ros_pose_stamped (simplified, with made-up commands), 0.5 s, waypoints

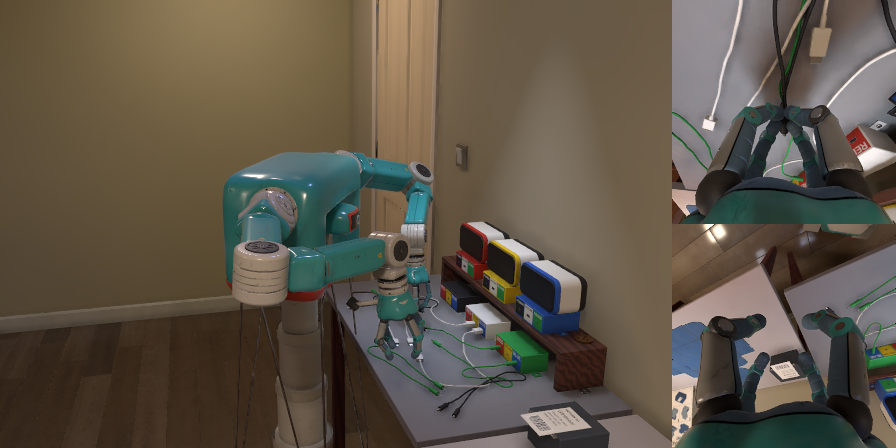R 348 -332 215, 16 2 -99, 62 78 12, 55, tips 0 -34 123, 34 0 123, 0 34 123, -34 0 123. L 277 252 62, 8 -6 -100, -12 99 -7, 8, tips 0 9 122, 8 0 122, 0 -12 123, -13 0 123. Base. Camera 570 -1514 816, -28 92 -27, 96 29 -1
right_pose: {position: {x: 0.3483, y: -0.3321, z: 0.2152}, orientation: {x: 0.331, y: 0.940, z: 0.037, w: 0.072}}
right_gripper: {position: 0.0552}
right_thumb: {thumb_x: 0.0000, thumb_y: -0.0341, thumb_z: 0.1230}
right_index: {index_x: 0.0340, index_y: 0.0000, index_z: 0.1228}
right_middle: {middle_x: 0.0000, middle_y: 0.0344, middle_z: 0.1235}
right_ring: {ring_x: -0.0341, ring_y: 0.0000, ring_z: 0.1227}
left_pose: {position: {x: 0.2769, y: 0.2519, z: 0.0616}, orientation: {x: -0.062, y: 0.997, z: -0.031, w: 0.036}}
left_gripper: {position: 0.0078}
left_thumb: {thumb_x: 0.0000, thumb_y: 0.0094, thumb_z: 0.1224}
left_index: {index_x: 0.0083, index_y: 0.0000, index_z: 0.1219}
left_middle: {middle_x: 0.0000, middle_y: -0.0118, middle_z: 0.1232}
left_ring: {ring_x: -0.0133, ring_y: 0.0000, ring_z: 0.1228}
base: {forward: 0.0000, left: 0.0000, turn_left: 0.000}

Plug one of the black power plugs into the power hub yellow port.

right_pose: {position: {x: 0.3482, y: -0.3321, z: 0.2151}, orientation: {x: 0.332, y: 0.940, z: 0.037, w: 0.072}}
right_thumb: {thumb_x: 0.0000, thumb_y: -0.0350, thumb_z: 0.1229}
right_index: {index_x: 0.0337, index_y: 0.0000, index_z: 0.1227}
right_middle: {middle_x: 0.0000, middle_y: 0.0347, middle_z: 0.1234}
right_ring: {ring_x: -0.0344, ring_y: 0.0000, ring_z: 0.1227}
left_pose: {position: {x: 0.2787, y: 0.3162, z: 0.0653}, orientation: {x: -0.347, y: 0.937, z: -0.009, w: 0.041}}
left_gripper: {position: 0.0000}
left_thumb: {thumb_x: 0.0000, thumb_y: -0.0005, thumb_z: 0.1168}
left_index: {index_x: -0.0065, index_y: 0.0000, index_z: 0.1129}
left_middle: {middle_x: 0.0000, middle_y: 0.0058, middle_z: 0.1126}
left_ring: {ring_x: 0.0034, ring_y: 0.0000, ring_z: 0.1133}
